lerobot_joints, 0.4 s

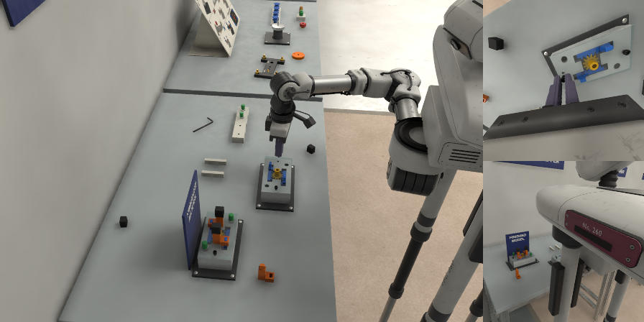R joints 94 91 -81 124 -84 97 -147, 577 -209 93, 1 0 -100, 4 100 1, 8. Torso joints 624. Base. Camera 474 860 952, 15 -75 -64, -98 -20 0
{"j1.pos": 93.9, "j2.pos": 91.1, "j3.pos": -80.6, "j4.pos": 124.0, "j5.pos": -83.8, "j6.pos": 96.6, "j7.pos": -147.1, "grip.pos": 7, "t1.pos": 624.1, "forward.pos": 0.0, "left.pos": 0.0, "turn_left.pos": 0.0}

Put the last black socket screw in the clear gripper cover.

{"j1.pos": 94.0, "j2.pos": 90.7, "j3.pos": -81.4, "j4.pos": 124.2, "j5.pos": -84.6, "j6.pos": 96.2, "j7.pos": -147.0, "grip.pos": 0, "t1.pos": 624.1, "forward.pos": 0.0, "left.pos": -0.2, "turn_left.pos": 0.0}
